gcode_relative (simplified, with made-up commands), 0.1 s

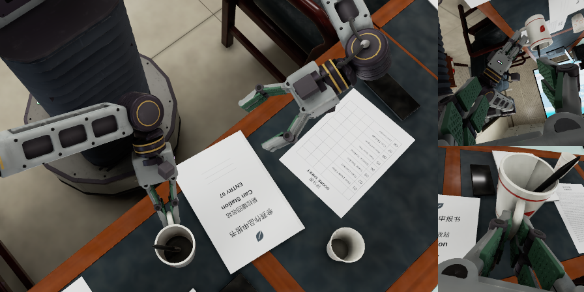R 637 -87 143, 70 -32 -64, -42 -91 0, 10. L 650 141 299, -23 -87 -44, 97 -25 -1, 81. Camera 846 -139 1078, -26 23 -94, 65 76 1

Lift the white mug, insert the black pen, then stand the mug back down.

T1 G91 G1 X8.6 Y-15.4 Z-11.6 A0.0 B0.0 C-1.7 S0.2
T2 G91 G1 X2.3 Y7.7 Z6.4 A0.0 B0.0 C0.0 S89.3
